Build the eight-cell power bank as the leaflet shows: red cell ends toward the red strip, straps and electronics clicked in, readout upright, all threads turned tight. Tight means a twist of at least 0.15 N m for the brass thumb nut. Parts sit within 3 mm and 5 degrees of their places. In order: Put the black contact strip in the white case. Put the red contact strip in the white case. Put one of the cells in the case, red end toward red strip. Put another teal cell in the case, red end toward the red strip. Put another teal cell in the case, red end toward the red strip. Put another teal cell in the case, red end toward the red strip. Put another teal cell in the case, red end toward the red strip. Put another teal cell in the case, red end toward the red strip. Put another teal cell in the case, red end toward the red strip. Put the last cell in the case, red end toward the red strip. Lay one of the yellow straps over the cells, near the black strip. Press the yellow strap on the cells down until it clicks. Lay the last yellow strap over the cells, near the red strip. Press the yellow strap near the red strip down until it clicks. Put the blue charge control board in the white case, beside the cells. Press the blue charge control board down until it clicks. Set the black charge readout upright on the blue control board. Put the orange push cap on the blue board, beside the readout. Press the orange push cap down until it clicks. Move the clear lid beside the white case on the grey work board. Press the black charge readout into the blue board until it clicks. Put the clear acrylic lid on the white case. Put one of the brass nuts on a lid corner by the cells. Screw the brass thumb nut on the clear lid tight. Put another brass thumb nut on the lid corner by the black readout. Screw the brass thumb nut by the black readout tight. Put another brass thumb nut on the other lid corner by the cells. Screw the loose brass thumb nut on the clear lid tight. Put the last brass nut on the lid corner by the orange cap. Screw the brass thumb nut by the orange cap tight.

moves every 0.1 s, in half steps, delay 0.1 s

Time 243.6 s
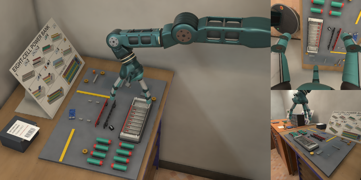C543 R494763524500600500421500562148t500416653i573542653m427542653e542684521

hold
R502516502500506500500t500506500i495497500m505497500
R503542509500516502500t500512500i490494500m510494500
R508574514500528502500i490494500m510494500
R515596517502538500500t500509500i491495500m509495500
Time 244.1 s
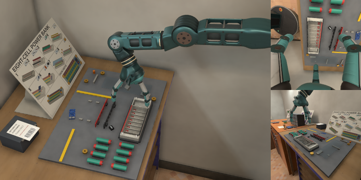C543 R495768525499600500426499568135t500424653i566538653m434538653e542687522

R525604518500548500500t500506500i491495500m509495500
R529600521498554500500t500505500i491495500m509495500
R523572518498542500500t500505500i491495500m509495500
R513534508500520500500t500507500i491495500m509495500
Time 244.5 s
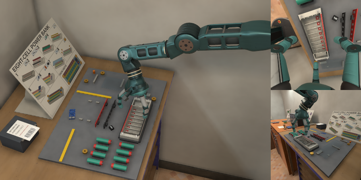C543 R500789529500600500454500589113t500433653i555532653m445532653e546698526

R502506502500504500500t500508500i490495500m510495500
Rt500508500i490494500m510494500
Rt500508500i490494500m510494500
Rt500508500i490494500m510494500
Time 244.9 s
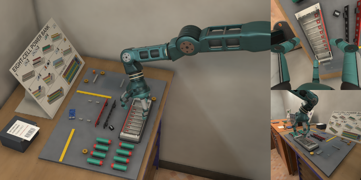C543 R501791530500600500458500591090t500442653i544526653m456526653e548701527

Rt500508500i490494500m510494500
Rt500508500i489494500m511494500
Rt500511500i489494500m511494500
Rt500512500i489494500m511494500
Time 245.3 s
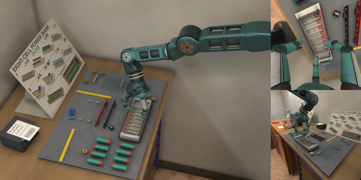C543 R501791530500600500457500591066t500451653i533519653m467519653e548701527

Rt500512500i489493500m511493500
Rt500513500i490494500m510494500
Rt500513499i494497499m506497499
Rt500513499i496498499m504498499
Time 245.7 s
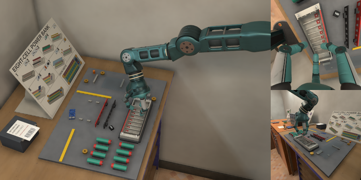C543 R501791530500600500457500590037t500467653i520512653m480512653e548701527

Rt500506498i492495496m508495496
Rt500519491i473485484m527485484
Rt500503501i500500501m500500501
hold
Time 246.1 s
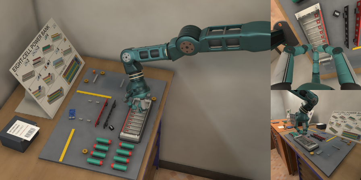C543 R501791530500600500457500590004t500483648i506504646m494504646e548701527

Rt500494504i507504504m493504504
R500500502500502500500t500498501i506504502m494504502
R498502510502506500500
R497506520504514501500
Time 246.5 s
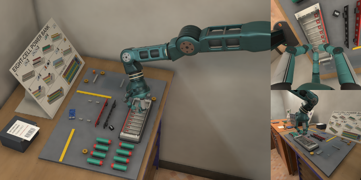C543 R501791530500600500458500591021t500479652i515509652m485509652e548701527

R497510532506520501500
R497512542508528499500
R498512548510534500500e522538514
R499514553510540502500e526546515
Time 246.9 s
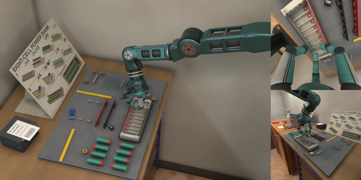C543 R500793537501600505474495596024t500479652i518510652m482510652e550705530

R504514560510544502500e534550516
R510512562510550502500
R516508562510554502500
R523506559508556503500
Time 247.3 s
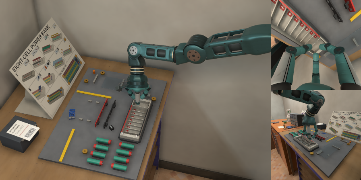C543 R501796550503599511507488599024t500479652i518510652m482510652e557715533

R527504553504558503500
R532500548501558504500
R537496543499558504500
R541494533497556506500
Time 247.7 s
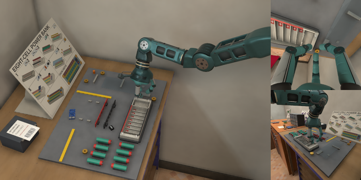C543 R507796561506599512547487587024t500479652i518510652m482510652e567727535

R540490525497554508500
R539488519495550507500
R536486514495544507500
R531486509493538507500
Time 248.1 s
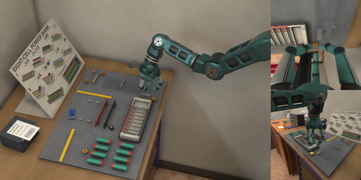C543 R516794566504600506577493564024t500479652i518510652m482510652e579738534

R528488505493532505500
R524488502495526505500
R518490501495518503500
R512494500498512502500
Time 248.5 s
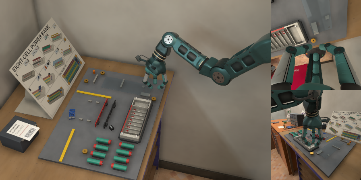C543 R521791566500600501589499545024t500479652i518510652m482510652e586743533

hold
R500500500500502500500
hold
hold
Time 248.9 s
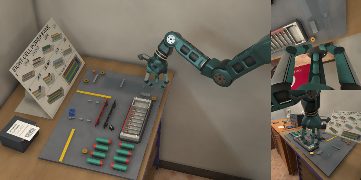C543 R522791566500600500591500542024t500479652i518510652m482510652e588745532

hold
B503500504
B513500516
B527501534
R494504501 B541502551
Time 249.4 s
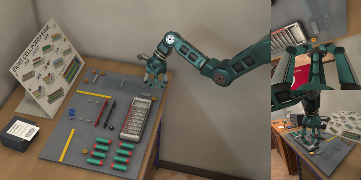C543 R520790565500600500590500543024t500479652i518510652m482510652e586744532

B550503562
R488506502 B555503567
B555503567
B550503562
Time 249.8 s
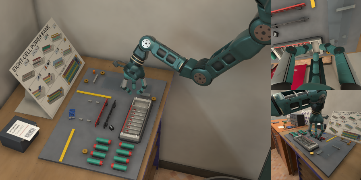C543 R492791555500600500582500558024t500479652i518510652m482510652e563745533

B542502553
R507496497 B529501536
B515501517
R508496503
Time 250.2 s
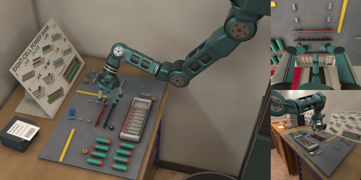C543 R468791541501600500572499570024t500479652i518510652m482510652e542744531

hold
hold
hold
hold
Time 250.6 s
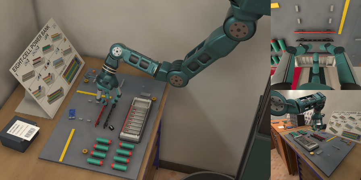C543 R469790541500600500571500570024t500479652i518510652m482510652e542744531

R496514497 B500500500
R501524496
R505528495
R505524495500498500500
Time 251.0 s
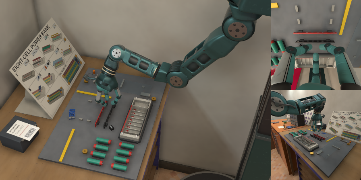C543 R468793541500600500571500570024t500479652i518510652m482510652e542745531

R503520496
R498516498
R498512500
R498508500
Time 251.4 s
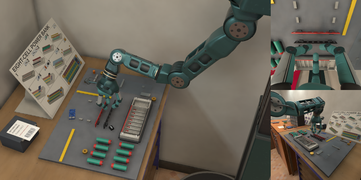C543 R469797540500600500571500571024t500479652i518510652m482510652e543745530

hold
hold
hold
hold
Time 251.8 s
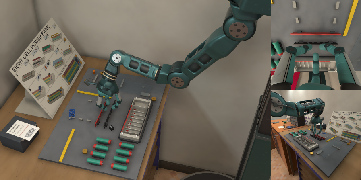C543 R468798540500600500571500571024t500479652i518510652m482510652e543745530

hold
R498522500
R498542500
R498550498
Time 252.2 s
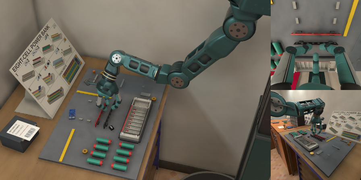C543 R468800540500600500571500571024t500479652i518510652m482510652e543745530

R498544500
R500528500
hold
hold
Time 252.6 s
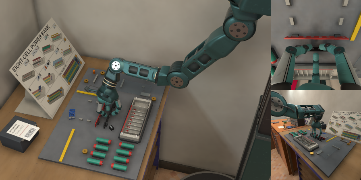C543 R468809540501600500571500571024t500479652i518510652m482510652e542745530

hold
Rt500504500i496498500m504498500
hold
Rt500504500
Rt500504500i496498500m504498500
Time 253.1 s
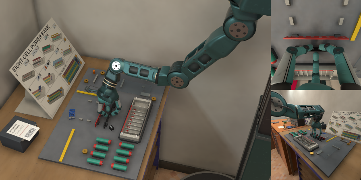C543 R468809540500600500571500571019t500482652i516509652m484509652e542745530

Rt500504500i496498500m504498500
Rt500504500i496498500m504498500
Rt500504500i496498500m504498500
Rt500504500i496498500m504498500
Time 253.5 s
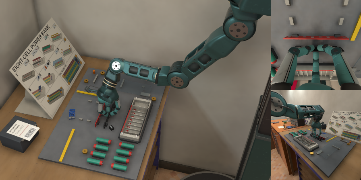C543 R468809540500600500571500571010t500486652i511507652m489507652e542745530

Rt500504500i496498500m502499500
Rt500505500i499500500m500500499
Rt500505500m500500499
Rt500505499
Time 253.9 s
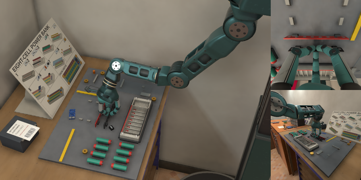C543 R468808540500600500571500571005t500490653i509505653m489506653e542745530

Rt500504497i493496496m508496496
Rt500508495i487492493m514492493
Rt500511493i482490489m519489489
Ri484491490
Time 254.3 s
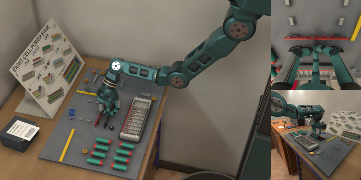C543 R468809540500600500571500571002t500493652i507504652m490506652e542745530

R500492500t500507496i490494494m512493493
R500480500
R504462499
R511440494
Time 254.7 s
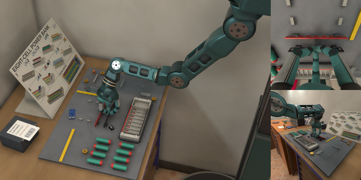C543 R468807540500600500571500571001t500493652i506504652m490506652e542745530

R535440484
R570462469t500508495i489494493m513492492
R598488458t500510495i487493492m515491491
R605496455t500511494i486492491m516491490
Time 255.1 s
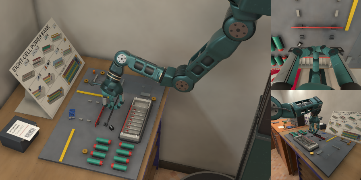C543 R475796536500600500571500571001t500493652i506504652m490506652e550750527

R594500459i485491490m517490490
R574502468
R548506480
R520514491t500509495i488493492m515492491
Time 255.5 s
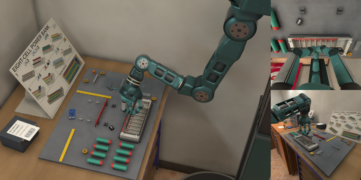C543 R495796528500600500571500571000t500493652i506503652m490505652e568756521

R502518498t500507496i490494494m512493493
R498514500
R500508500
hold
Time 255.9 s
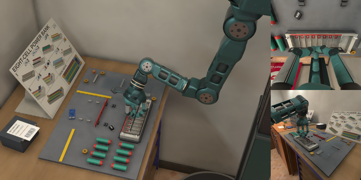C543 R497799527500600500571500571001t500493652i506504652m490506653e571757520

hold
hold
R512506498495502491500
R523512496491502482500
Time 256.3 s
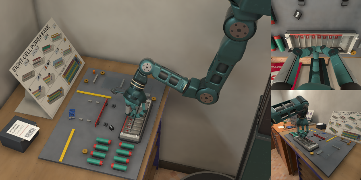C543 R497799527500600500571500571001t500493652i506504652m490506653e571757520

R527518494489502480500
R527520494491502482500
R521518495494500489500
R512514498
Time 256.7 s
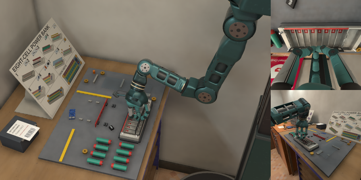C543 R503803526513599494571495570001t500493652i506504652m490506653e570757520

R506508499
hold
hold
R500500500t500506497i492495495m509495495
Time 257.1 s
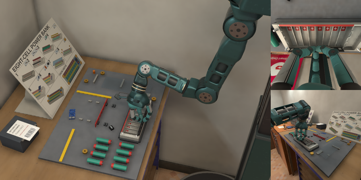C543 R505804525515599492571495570001t500493652i506504652m490506653e570757520

Rt500502499i497498498m503498498
Rt500499500i501500500m499500500
Rt500498500i501501500
Rt500498500i502501500m499501500
Rt500498500i502501500m499501500
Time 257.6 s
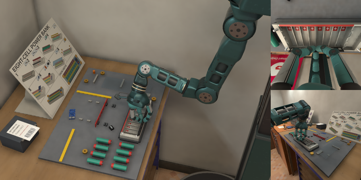C543 R505804525515599492571495570004t500491652i508504652m488507653e570757520

Rt500494500i506503500m496503499
Rt500490500i509505500m493504499
Rm494503499
Rm497502500
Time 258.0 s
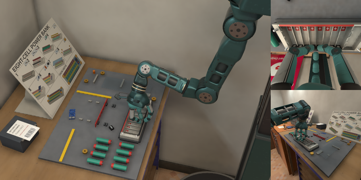C543 R505804525515599492571495570017t500483652i514508652m484509652e570757520

hold
hold
R500498500
R491482503
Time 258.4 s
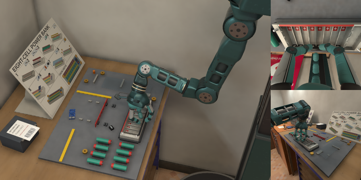C543 R505804525515599492571495570024t500480652i517510652m482510652e570757520

R480468509502500502500
R452468518503500505500
R424480528503500507500
R407488533503500509500
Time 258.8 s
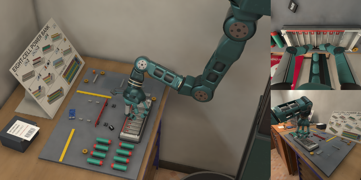C543 R498799528512599494571495570024t500480652i517510652m482510652e566756522

R403492536505500509500
R403494536507500509500
R405492535505500509500
R409492533504500511500
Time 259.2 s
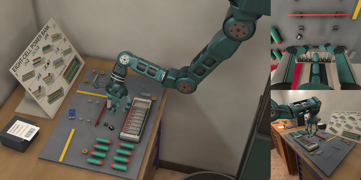C543 R478798535507600497571497570024t500480652i517510652m482510652e550750527

R411492534504500511500
R429496526505498509500
R446496519503498507500
R472504509
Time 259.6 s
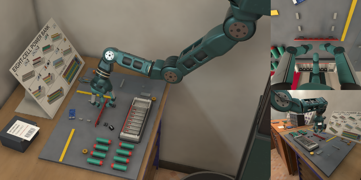C543 R461796542501600500571499571024t500480652i517510652m482510652e536740532

R489508504
R502510500
R502506500
hold
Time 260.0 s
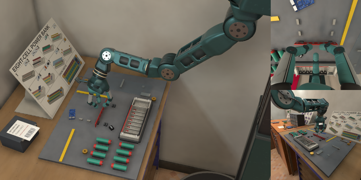C543 R458798542500600500571500571024t500480652i517510652m482510652e533738533

hold
hold
R500522498
R500544498500502500500
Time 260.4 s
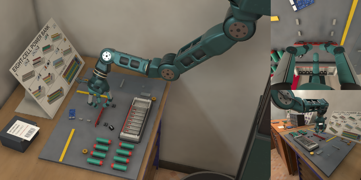C543 R458798543500600500571500571024t500480652i517510652m482510652e533738533

R500552500
R498544500
R500526500
R500510500
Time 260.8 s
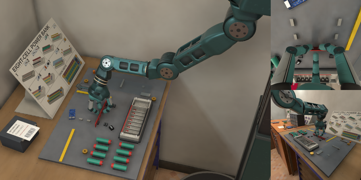C543 R458808542500600500571500570024t500480652i517510652m482510652e532737534

hold
hold
Rt500502500i498499500m502499500
Rt500504500i497498500m504498500
hold
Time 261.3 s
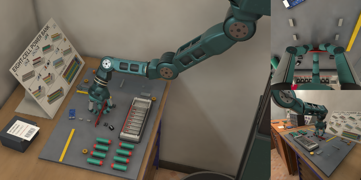C543 R458809542500600500571500570023t500480652i517510652m482510652e532736534

Rt500504500i496498500m504498500
Rt500504500i496498500m504498500
Rt500504500m504498500
Rt500504500i496498500m504497500
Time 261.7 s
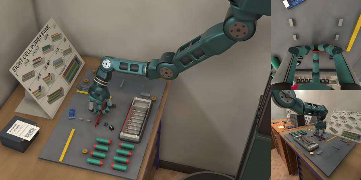C543 R458809542500600500571500570014t500485652i513508652m487508652e532736534

Rt500504500i496498500m504497500
Rt500504500i496498500m505497500
Rt500499500i496498500m500500499
Ri495497500m500500499
